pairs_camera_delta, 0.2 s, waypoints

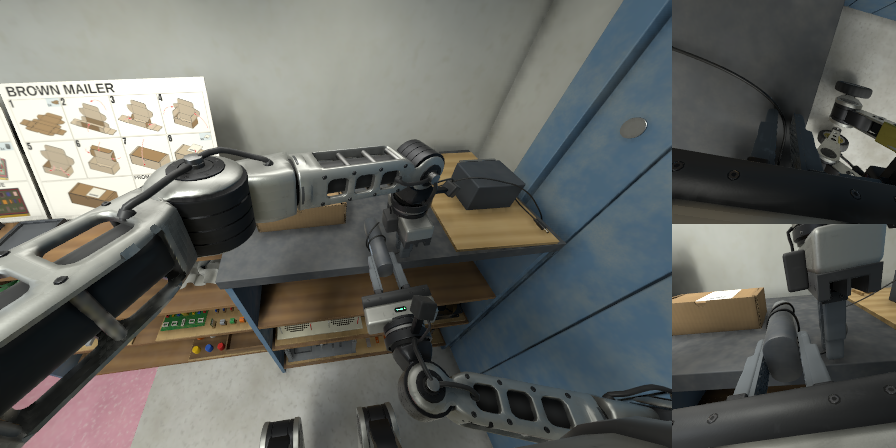R 90 73 455, -13 -71 69, 98 -20 -2, 30. L 145 52 508, 10 68 72, 13 71 -69, 15. Base. Camera 1235, 0 -69 -72

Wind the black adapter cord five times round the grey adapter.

R: position x=+1 y=-1 z=+0 rotation rx=-6.6 ry=-37.5 rz=+36.3 grip=-30 | L: position x=+0 y=+1 z=-1 rotation rx=+0.0 ry=-0.4 rz=+0.1 grip=-1 | base forward=+0 left=+0 turn_left=+0.0
